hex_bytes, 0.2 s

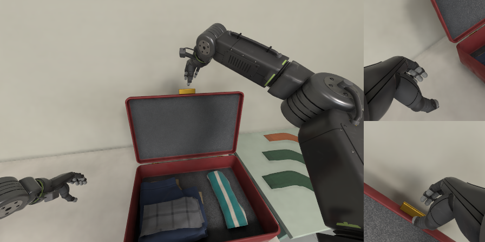R 25 172 553, -20 97 16, -14 -19 97, 32, tips 13 17 105, 17 61 105, 3 62 105, -11 61 102, -23 63 92. L -379 480 237, 17 98 2, 13 0 -99, 48, tips 13 -9 105, 18 -70 106, 4 -69 105, -11 -70 102, -23 -72 91. Base. Head -8 35. Camera 1481, 0 57 82, 100 0 0

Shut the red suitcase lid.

7F087D8638357FD821ACD8078437EE8007D87FA800800800800800800800800800800800800800800800670800800800800800800800800800800800800800800800800800800800800
